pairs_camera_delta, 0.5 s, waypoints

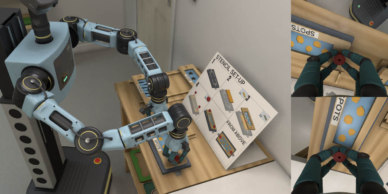R 114 232 1119, 0 76 65, 78 -41 47, 0, tips 19 -9 131, 19 7 130, -19 13 131, -19 -15 130. L 51 111 1264, 0 76 65, -60 -52 61, 9, tips 19 13 130, 19 -12 131, -19 -13 130, -19 13 130. Base. Camera 952, 0 -76 -65

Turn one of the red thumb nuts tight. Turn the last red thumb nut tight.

R: position x=+0 y=-2 z=-1 rotation rx=+0.1 ry=-46.4 rz=-39.2 grip=+18 thumb thumb_x=+0 thumb_y=-8 thumb_z=+0 index index_x=+0 index_y=+10 index_z=+1 middle middle_x=+0 middle_y=+3 middle_z=+0 ring ring_x=+0 ring_y=-2 ring_z=+0 | L: position x=+0 y=-2 z=-1 rotation rx=-0.3 ry=-46.5 rz=-39.1 grip=+10 thumb thumb_x=+0 thumb_y=+5 thumb_z=+1 index index_x=+0 index_y=-5 index_z=+1 middle middle_x=+0 middle_y=-5 middle_z=+1 ring ring_x=+0 ring_y=+5 ring_z=+1 | base forward=+0 left=+0 turn_left=+0.0
